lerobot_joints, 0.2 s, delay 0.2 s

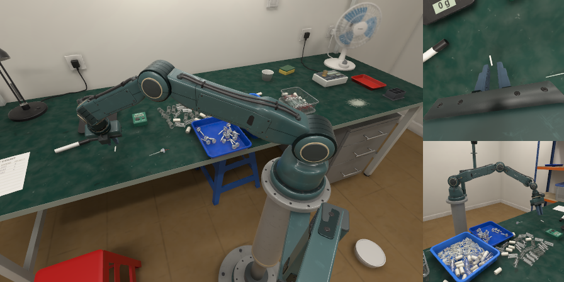R joints -11 70 55 29 39 40, 677 11 62, 27 -34 -90, -78 -63 0, 17. Camera 55 424 624, 31 -68 -66, -91 -42 0
{"j1.pos": -10.5, "j2.pos": 70.0, "j3.pos": 54.5, "j4.pos": 29.2, "j5.pos": 38.8, "j6.pos": 39.8, "grip.pos": 16}

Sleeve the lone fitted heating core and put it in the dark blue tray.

{"j1.pos": -10.6, "j2.pos": 73.8, "j3.pos": 47.5, "j4.pos": 32.5, "j5.pos": 40.2, "j6.pos": 36.9, "grip.pos": 16}
